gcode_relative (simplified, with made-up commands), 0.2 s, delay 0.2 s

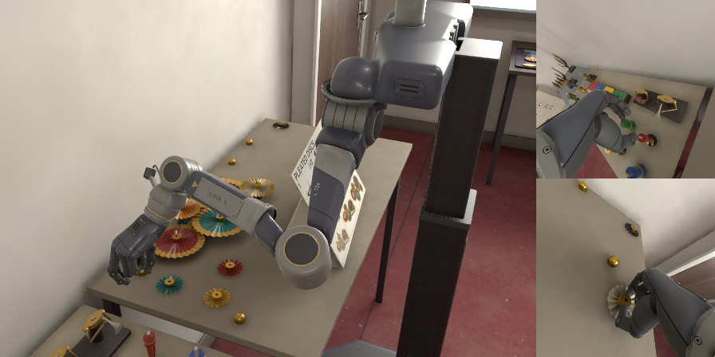R 329 -698 801, 0 0 -100, 95 -32 1, 9, tips 18 29 107, 18 63 108, 6 44 63, -10 42 56, -22 42 51. L 443 480 1004, 0 0 -100, -54 -84 -1, 34, tips 15 -22 125, 24 -71 125, 7 -71 125, -10 -40 66, -21 -39 60. Base. Camera -151 1166 1735, 34 -79 -50, -92 -40 0

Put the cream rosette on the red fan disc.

T1 G91 G1 X16.2 Y11.8 Z16.3 A0.2 B0.5 C0.5 S0.0
T2 G91 G1 X0.0 Y0.0 Z0.0 A0.0 B0.0 C0.0 S34.0
